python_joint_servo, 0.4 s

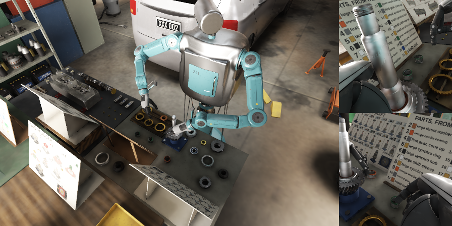R joints 16 63 -34 121 63 -41 35, 400 -200 132, -13 49 -86, 97 25 0, 50, tips 15 2 124, 15 91 125, 6 44 75. L joints 53 33 -76 103 48 -41 47, 432 -8 101, -21 -41 -89, -86 51 -4, 96, tips 14 0 125, 29 -116 120, 5 -109 125. Torso joints 349. Base. Camera 1062 423 1105, -54 -40 -74, -56 83 -4
right.servo_j([0.281, 1.104, -0.589, 2.109, 1.100, -0.708, 0.611])
right.gripper.move(0.050)
right.move_thumb(0.015, 0.002, 0.124)
right.move_index(0.015, 0.091, 0.125)
right.move_middle(0.006, 0.044, 0.075)
left.servo_j([0.924, 0.576, -1.323, 1.798, 0.836, -0.720, 0.821])
left.gripper.move(0.096)
left.move_thumb(0.014, 0.000, 0.125)
left.move_index(0.029, -0.116, 0.120)
left.move_middle(0.005, -0.109, 0.125)
torso.move(0.349)
base.move(0.000, 0.000, 0.000)

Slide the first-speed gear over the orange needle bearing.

right.move_thumb(0.015, 0.003, 0.124)
left.servo_j([0.914, 0.576, -1.320, 1.795, 0.829, -0.714, 0.815])
left.gripper.move(0.083)
left.move_thumb(0.013, -0.016, 0.123)
left.move_middle(0.006, -0.100, 0.123)
